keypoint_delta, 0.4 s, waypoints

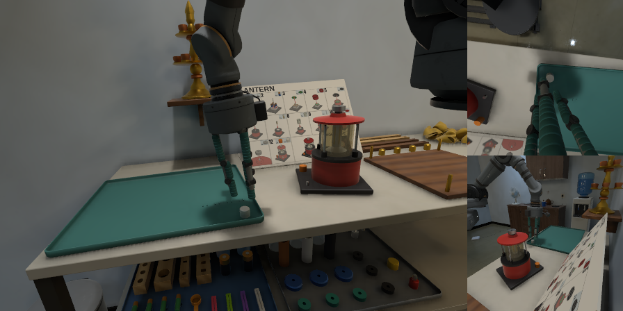R 9 227 472, 12 99 -1, -54 6 -84, 36. Base. Camera 286, -2 30 95, 100 7 0

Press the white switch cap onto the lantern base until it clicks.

R484501480496501502500501499 B500500499
